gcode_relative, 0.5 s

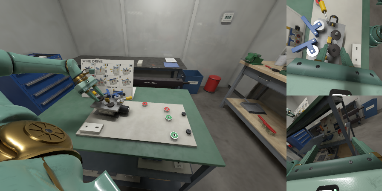R 305 -259 666, 60 79 -7, 76 -60 -26, 110. L 339 549 980, 26 -50 -83, -88 -47 0, 41. Base. Head 40 36. Camera 160 56 1324, 62 52 -59, 64 -77 0

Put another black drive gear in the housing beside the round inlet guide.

T2 G91 G1 X-0.5 Y0.0 Z-31.1 A0.0 B0.0 C0.0 S1.0
